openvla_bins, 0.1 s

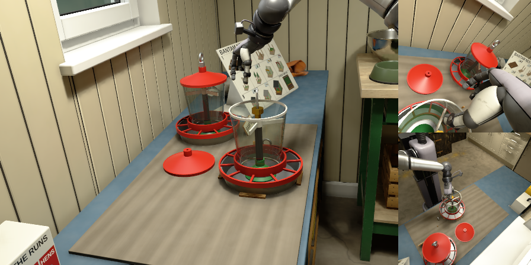R 107 -145 1033, -10 97 24, -38 -26 89, 37, tips 13 5 105, 13 73 106, 6 37 62, -8 34 55. Base. Camera 569, -10 -92 -39

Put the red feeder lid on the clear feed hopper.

116 139 142 125 118 131 118 128 128 128 128 128 128 128 128 128 128 128 128 128 128 128
